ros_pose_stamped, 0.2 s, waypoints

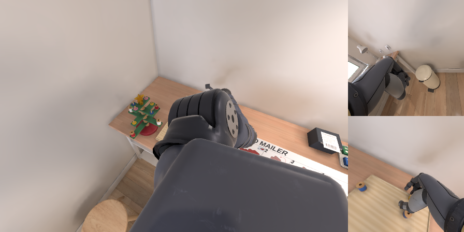R 66 -796 91, 37 -3 -93, -8 -100 0, 22, tips 15 21 124, 15 72 125, 7 44 74, -10 40 66, -22 39 60. L 337 410 118, 23 12 -97, -88 -41 -26, 0, tips 21 -44 80, 18 -48 125, 6 -43 74, -10 -40 66, -22 -39 60. Base. Head -71 52. Camera 74 -71 786, 20 -58 -79, -95 -32 0
right_pose: {position: {x: 0.0658, y: -0.7965, z: 0.0908}, orientation: {x: 0.981, y: -0.041, z: 0.188, w: 0.009}}
right_gripper: {position: 0.0215}
right_thumb: {thumb_x: 0.0152, thumb_y: 0.0213, thumb_z: 0.1245}
right_index: {index_x: 0.0155, index_y: 0.0721, index_z: 0.1252}
right_middle: {middle_x: 0.0065, middle_y: 0.0436, middle_z: 0.0737}
right_ring: {ring_x: -0.0098, ring_y: 0.0404, ring_z: 0.0662}
right_little: {little_x: -0.0215, little_y: 0.0390, little_z: 0.0598}
left_pose: {position: {x: 0.3374, y: 0.4100, z: 0.1183}, orientation: {x: -0.837, y: 0.532, z: -0.065, w: 0.112}}
left_gripper: {position: 0.0000}
left_thumb: {thumb_x: 0.0214, thumb_y: -0.0442, thumb_z: 0.0804}
left_index: {index_x: 0.0177, index_y: -0.0478, index_z: 0.1246}
left_middle: {middle_x: 0.0064, middle_y: -0.0434, middle_z: 0.0743}
left_ring: {ring_x: -0.0101, ring_y: -0.0401, ring_z: 0.0665}
left_little: {little_x: -0.0224, little_y: -0.0388, little_z: 0.0598}
base: {forward: 0.0000, left: 0.0000, turn_left: 0.000}
head: {pan: -1.240, tilt: 0.909}

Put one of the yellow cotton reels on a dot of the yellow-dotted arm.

right_pose: {position: {x: 0.0321, y: -0.8108, z: 0.0750}, orientation: {x: 0.975, y: -0.058, z: 0.212, w: 0.016}}
right_gripper: {position: 0.0216}
right_thumb: {thumb_x: 0.0153, thumb_y: 0.0213, thumb_z: 0.1245}
right_index: {index_x: 0.0154, index_y: 0.0722, index_z: 0.1253}
right_middle: {middle_x: 0.0065, middle_y: 0.0444, middle_z: 0.0731}
right_ring: {ring_x: -0.0099, ring_y: 0.0407, ring_z: 0.0654}
right_little: {little_x: -0.0213, little_y: 0.0391, little_z: 0.0599}
left_pose: {position: {x: 0.3375, y: 0.4099, z: 0.1184}, orientation: {x: -0.837, y: 0.532, z: -0.065, w: 0.112}}
left_thumb: {thumb_x: 0.0222, thumb_y: -0.0448, thumb_z: 0.0808}
left_index: {index_x: 0.0168, index_y: -0.0479, index_z: 0.1250}
left_middle: {middle_x: 0.0061, middle_y: -0.0431, middle_z: 0.0750}
left_ring: {ring_x: -0.0100, ring_y: -0.0401, ring_z: 0.0664}
left_little: {little_x: -0.0224, little_y: -0.0388, little_z: 0.0597}
